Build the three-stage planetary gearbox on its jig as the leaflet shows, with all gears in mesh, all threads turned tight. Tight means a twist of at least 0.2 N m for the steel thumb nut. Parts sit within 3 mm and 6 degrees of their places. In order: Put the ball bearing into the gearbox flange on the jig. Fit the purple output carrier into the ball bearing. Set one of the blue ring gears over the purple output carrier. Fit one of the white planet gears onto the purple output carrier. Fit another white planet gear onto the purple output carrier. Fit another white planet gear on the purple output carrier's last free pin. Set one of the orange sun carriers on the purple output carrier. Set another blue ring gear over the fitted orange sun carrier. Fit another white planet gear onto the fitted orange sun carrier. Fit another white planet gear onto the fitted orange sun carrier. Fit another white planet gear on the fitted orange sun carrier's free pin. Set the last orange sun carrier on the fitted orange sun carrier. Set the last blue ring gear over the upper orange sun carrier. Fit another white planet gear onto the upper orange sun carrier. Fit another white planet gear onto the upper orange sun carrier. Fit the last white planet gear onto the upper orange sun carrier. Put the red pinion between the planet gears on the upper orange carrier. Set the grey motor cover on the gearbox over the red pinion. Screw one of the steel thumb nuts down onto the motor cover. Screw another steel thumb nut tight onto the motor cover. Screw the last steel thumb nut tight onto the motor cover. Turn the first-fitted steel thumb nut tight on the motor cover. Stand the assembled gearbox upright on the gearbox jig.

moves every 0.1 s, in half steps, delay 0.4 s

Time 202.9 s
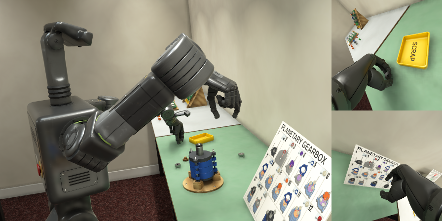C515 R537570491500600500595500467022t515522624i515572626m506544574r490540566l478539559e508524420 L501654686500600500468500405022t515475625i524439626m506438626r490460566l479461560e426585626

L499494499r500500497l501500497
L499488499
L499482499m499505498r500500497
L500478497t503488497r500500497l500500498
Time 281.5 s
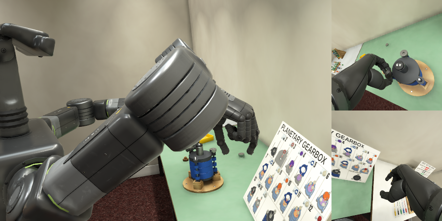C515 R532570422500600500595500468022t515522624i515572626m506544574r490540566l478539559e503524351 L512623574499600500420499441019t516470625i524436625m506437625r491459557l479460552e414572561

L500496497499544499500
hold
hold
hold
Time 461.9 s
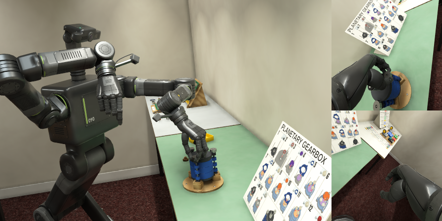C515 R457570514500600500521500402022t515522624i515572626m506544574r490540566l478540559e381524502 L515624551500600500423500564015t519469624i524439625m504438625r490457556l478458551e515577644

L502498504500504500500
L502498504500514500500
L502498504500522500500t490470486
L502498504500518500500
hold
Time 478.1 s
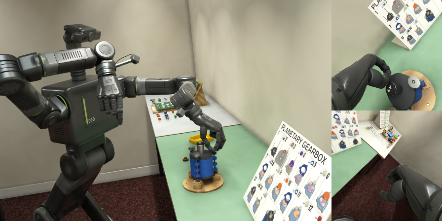C515 R457570514500600500521500402022t515522624i515572626m506544574r490540566l478540559e381524502 L533624564500600500405500531003t517461622i522448623m507439625r490457555l479458551e517576651

Lt500499500i500501500m500501500r500500499l500500499
Lt500499500i500501500m499500500l500500499
Lt499501500i500499500m500499500
Lt499502500i500498500m500499499
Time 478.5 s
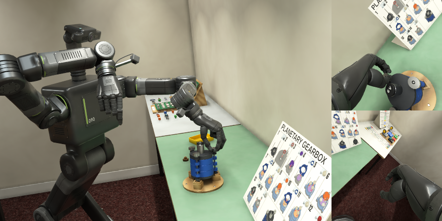C515 R457570514500600500521500402022t515522624i515572626m506544574r490540566l478540559e381524502 L533623564500600500405500531007t517463623i523444624m507438626r490457557l479458551e517576651

Lt498503500i500497500m500498499
Lt497511500i500489500m500492499r500501504l500501504
Lt496515500i500486501r500501505l501502505
Lt496514500i500487501m500495500r500500507l501503506
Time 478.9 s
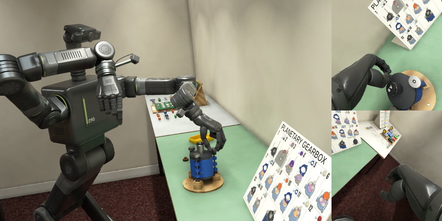C515 R457570514500600500521500402022t515522624i515572626m506544574r490540566l478540559e381524502 L533624564500600500405500531008t519463623i523444624m506436626r490457555l478458551e517576651

Lt498507501i500494501r500501506l500501505
Lt500501500i500499500
L499498501t500498500r500502503l500500502
Lt500498500r500500502
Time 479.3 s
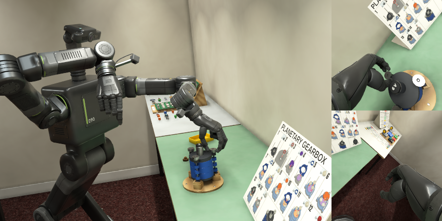C515 R457570514500600500521500402022t515522624i515572626m506544574r490540566l478540559e381524502 L533624564500600500405500531026t517473624i523434625m506430625r490458559l479460554e517576651

Lr500500501
Lr500500501
hold
hold
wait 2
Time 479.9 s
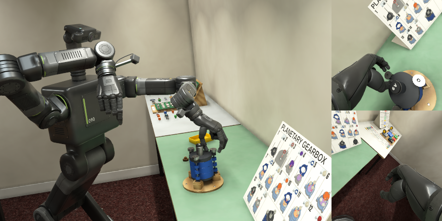C515 R457570514500600500521500402022t515522624i515572626m506544574r490540566l478540559e381524502 L533624564500600500405500531034t515478624i523428625m506429625r490460565l479461559e517576651

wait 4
L500498503t500495500i500505500m500505500
L500496503t500490500i500510500m500511500
Lt500496500i500502500m500502500
L500496503t502484495i499507498m500507497r500500498l500499499
Lt503470488i499512495m499511494r500500497l500500497
Lt505462482i498517494m499517492r500500497l501500497
Lr500500497l501499497
Lt504464483i497517494m500517493r500500497l501499498
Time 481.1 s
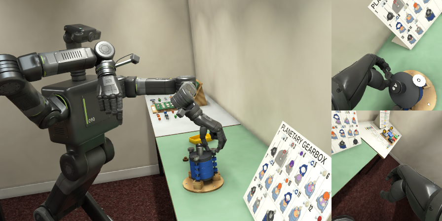C515 R457570514500600500521500402022t515522624i515572626m506544574r490540566l478540559e381524502 L533624564500600500405500531023t515473625i523434625m506435625r490460566l479461559e517576651

Lr500500497l500500498
Lr500500497l500500498
Lt503463482m499517492l500500498
Lr500499497l500499498
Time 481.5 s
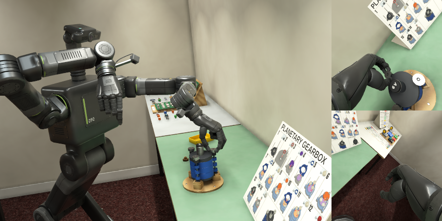C515 R457570514500600500521500402022t515522624i515572626m506544574r490540566l478540559e381524502 L533624564500600500405500531017t516469623i523437624m506436624r490460562l479460556e517577651

hold
Lt503464483l500499498
hold
L501498501500508500500t502464483m499516492r499499499l500499499
L501498501500520500500
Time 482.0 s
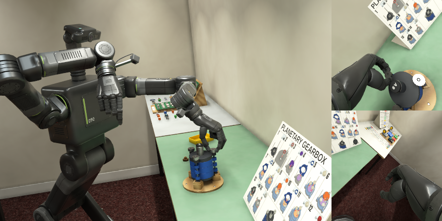C515 R457570514500600500521500402022t515522624i515572626m506544574r490540566l478540559e381524502 L533624564500600500405500531017t516469624i523437624m506437624r490460559l479460553e517576651

L502496504500530500500
L500496503499534499500i499516494m500515493r500498499e503494528
L501496501499528499500
L501496501500516500500
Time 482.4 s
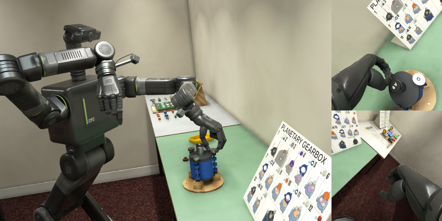C515 R457570514500600500521500402022t515522624i515572626m506544574r490540566l478540559e381524502 L533624564500600500405500532017t516469624i523437624m506437624r490459557l478459551e517577652

hold
Lt498465483m499514494
hold
L500496500499502499500t497466484i497515494m499513494
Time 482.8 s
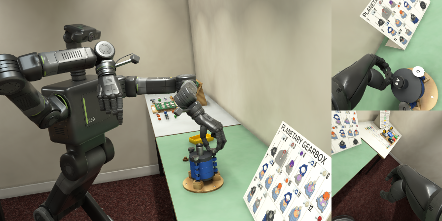C515 R457570514500600500521500402022t515522624i515572626m506544574r490540566l478540559e381524502 L533624565500600500414500551017t518469624i524437624m506438624r490457556l478458551e517576656

L500496500499512499500
L501498501499522499500t497467485i498515495
L500496503500518500500
Lt497466484i498516494
Lt496467485
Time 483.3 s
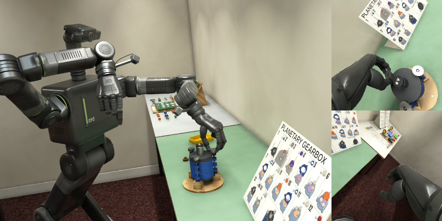C515 R457570514500600500521500402022t515522624i515572626m506544574r490540566l478540559e381524502 L533624564500600500415500553017t518469624i523437624m506438624r490457556l478458551e517576657

hold
L501496501t496468485i498515494
L501498501499508499500
L501498501499520499500
L501496501500522500500t495468485i497514495
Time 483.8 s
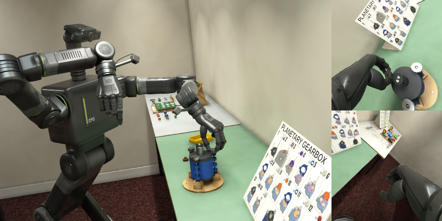C515 R457570514500600500521500402022t515522624i515572626m506544574r490540566l478540559e381524502 L533624564500600500420500561016t518469624i524437624m505438624r490457556l478458551e518576659

hold
hold
hold
L500496503499514499500t494468485
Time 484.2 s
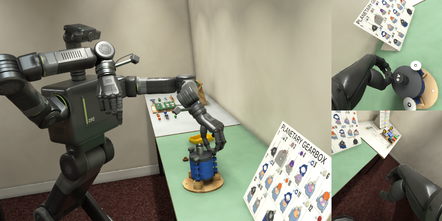C515 R457570514500600500521500402022t515522624i515572626m506544574r490540566l478540559e381524502 L533624564500600500425500567016t519469623i524437624m505438624r490457556l478458551e518576660

L500496503499522499500
L501496501500518500500
hold
Lt492468485i498515494
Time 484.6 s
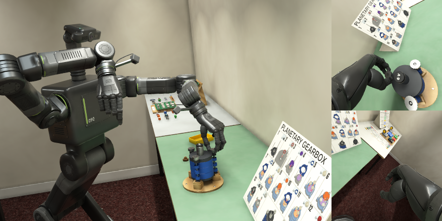C515 R457570514500600500521500402022t515522624i515572626m506544574r490540566l478540559e381524502 L533624564500600500428500569016t518469623i523437624m505438624r490457556l478458551e518576661

hold
hold
L501496501499514499500
L501496501499524499500
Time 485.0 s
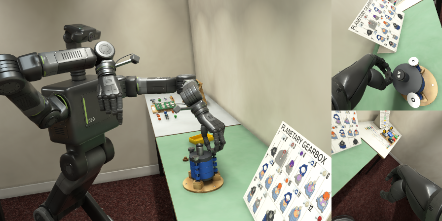C515 R457570514500600500521500402022t515522624i515572626m506544574r490540566l478540559e381524502 L533624564500600500435500576016t518469623i523437625m505438624r490457556l478458551e518577662

L501496501500520500500
hold
Lt492467485
hold
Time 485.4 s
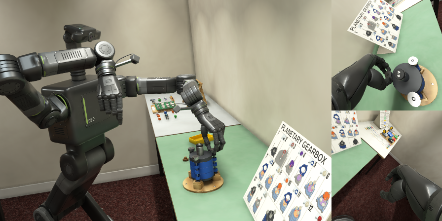C515 R457570514500600500521500402022t515522624i515572626m506544574r490540566l478540559e381524502 L533624564500600500439500579016t517469623i523437624m505438624r490457556l478458551e518577663

hold
L499496501499514499500
L499496501499524499500
hold
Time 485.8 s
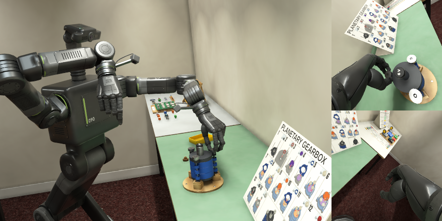C515 R457570514500600500521500402022t515522624i515572626m506544574r490540566l478540559e381524502 L533624564500600501443499582016t517469624i523437624m505438624r490457556l478458551e518577664

L501496501500510500500t493468485e500494503
Le500494503
hold
hold
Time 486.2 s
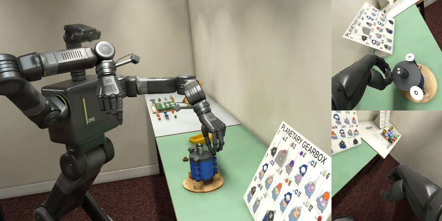C515 R457570514500600500521500402022t515522624i515572626m506544574r490540566l478540559e381524502 L533624564500600500451500587016t516469624i523437624m505438624r490457556l478458551e518577664

L500496500499512499500
L500496500499522499500t492467484i498516494
L500496500499520501500
hold
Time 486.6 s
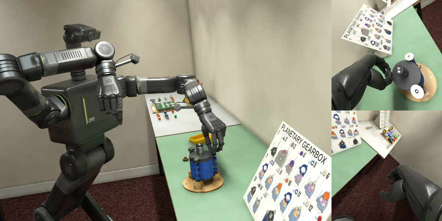C515 R457570514500600500521500402022t515522624i515572626m506544574r490540566l478540559e381524502 L533624564500600500452500588016t516469624i523437624m505438624r490457556l478458551e518576665

hold
hold
L497498500500514500500t508474490i496519494m500514495
L496498504501522499500t515491498i498509497
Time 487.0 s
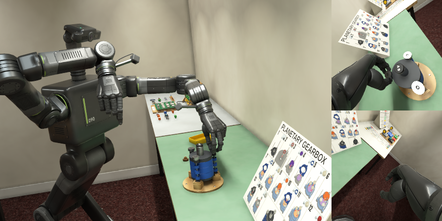C515 R457570514500600500521500402022t515522624i515572626m506544574r490540566l478540559e381524502 L533624564500600500461500592016t515469624i524437624m505438624r490457556l478458551e518577665

L497498506500518500500t514495500i499503500m500509497
Lt513498502i500500501m499509497
L496502504500502500500t511503504i501498502m499507498
L496502504t510507505i501497502m499506498
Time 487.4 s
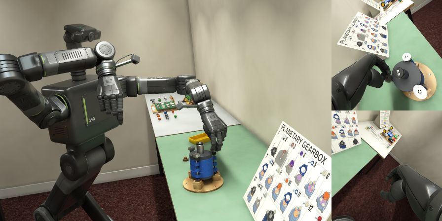C515 R457570514500600500521500402022t515522624i515572626m506544574r490540566l478540559e381524502 L533624564500600500465500594000t502447614i522448621m506443622r490457556l478458551e518577665

Lt510509505i501497502m500506498
Lt507510505m500505498
Lt507512506i501497501m499503498r500501501l500500501
Lt506519507i501491501m499497499r500500503
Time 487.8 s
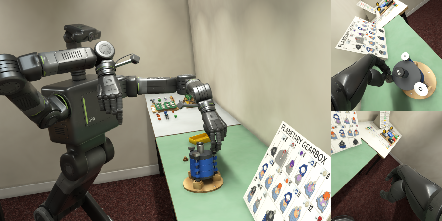C515 R457570514500600500521500402022t515522624i515572626m506544574r490540566l478540559e381524502 L534623564501600499472501596000t506447616i522449622m506441625r490457556l478458551e518577665

Lt504527507i501485501m500490499r500502508l501502505
Lt504529507i500485501m500489500r500502508l501502507
Lt506532507m500492500
Lt509533506r500501503l500501504
Lt512534506i500499500l500500502
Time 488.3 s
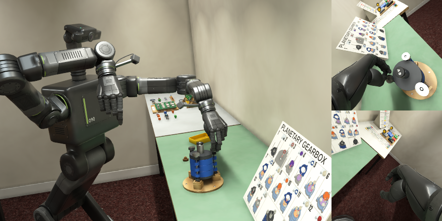C515 R457570514500600500521500402022t515522624i515572626m506544574r490540566l478540559e381524502 L534623564501600499472501596000t507448617i523445624m507440626r490457556l478458551e518577665

Lt515534505l500500501
Lt518533504
Lt522530503
Lt527525503
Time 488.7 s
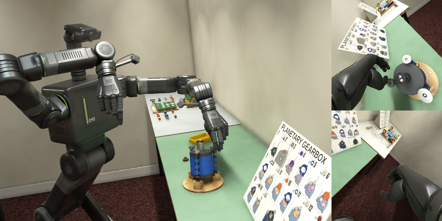C515 R457570514500600500521500402022t515522624i515572626m506544574r490540566l478540559e381524502 L535622564502600499472502596017t504461619i523429625m506429625r490459565l479461558e518577665

Lt531513502
Lt533502502
Lt534494502
Lt527489501
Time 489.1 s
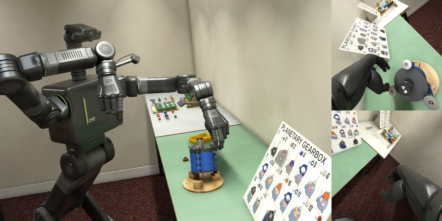C515 R457570514500600500521500402022t515522624i515572626m506544574r490540566l478540559e381524502 L536621564502600500473501596042t500486622i524429625m506429625r490460566l478461559e518576665

Lt496483500
Lt489484500
Lt488488500
Lt493492499
